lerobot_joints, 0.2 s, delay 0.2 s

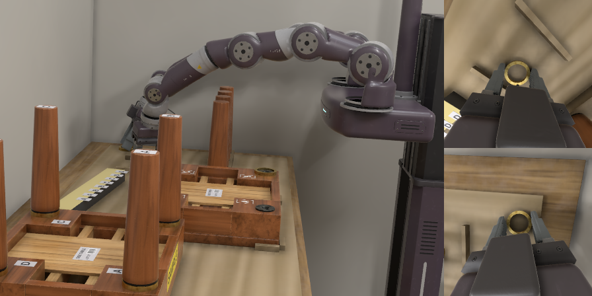R joints 4 83 9 30 16 32 -30, 726 -202 872, 45 12 -88, 24 -97 0, 54. L joints -13 75 15 35 16 46 -57, 630 11 869, 12 -23 -97, -87 -49 0, 54. Torso joints 786. Base. Camera 344 2016 1391, 4 -97 -22, -100 -5 6
{"right_j1.pos": 3.9, "right_j2.pos": 83.3, "right_j3.pos": 9.1, "right_j4.pos": 29.5, "right_j5.pos": 16.1, "right_j6.pos": 32.2, "right_j7.pos": -29.8, "right_grip.pos": 57, "left_j1.pos": -13.2, "left_j2.pos": 75.2, "left_j3.pos": 14.7, "left_j4.pos": 35.2, "left_j5.pos": 15.6, "left_j6.pos": 45.7, "left_j7.pos": -57.2, "left_grip.pos": 57, "t1.pos": 785.5, "forward.pos": 0.0, "left.pos": 0.0, "turn_left.pos": 0.0}

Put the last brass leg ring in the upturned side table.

{"right_j1.pos": 3.2, "right_j2.pos": 77.1, "right_j3.pos": 12.1, "right_j4.pos": 33.8, "right_j5.pos": 15.8, "right_j6.pos": 31.0, "right_j7.pos": -29.3, "right_grip.pos": 46, "left_j1.pos": -13.0, "left_j2.pos": 69.6, "left_j3.pos": 17.0, "left_j4.pos": 39.1, "left_j5.pos": 15.9, "left_j6.pos": 44.7, "left_j7.pos": -56.5, "left_grip.pos": 47, "t1.pos": 785.7, "forward.pos": 0.0, "left.pos": 0.1, "turn_left.pos": 0.0}
